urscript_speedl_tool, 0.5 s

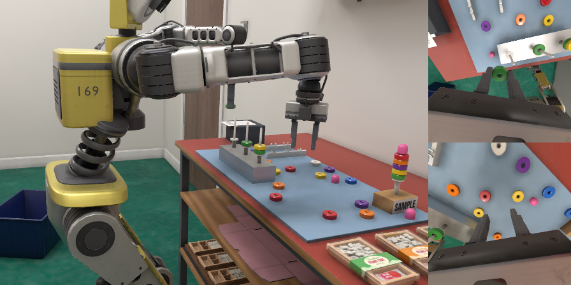R 265 284 1127, -1 100 -1, 94 0 -34, 44. L 59 198 1276, 0 100 0, -6 0 -100, 31. Base. Camera 386, 1 25 97, 100 -4 0

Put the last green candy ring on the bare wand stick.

speedl(in_tool([0.010, 0.100, 0.076, 0.01, 0.01, -0.20]), a=5) # right
rq_move(152) # right
speedl(in_tool([0.037, 0.053, -0.025, 0.00, 0.00, 0.00]), a=5) # left
rq_move(198) # left
set_base([0.000, 0.000, 0.000])
